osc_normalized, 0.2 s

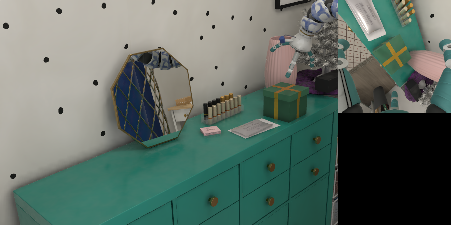R 319 -791 246, 32 -32 -89, -28 -93 23, 142, tips 0 -101 134, 87 50 134, -87 50 134. Camera 683 1019 759, 8 -93 -36, -100 -6 -7

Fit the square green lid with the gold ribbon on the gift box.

done
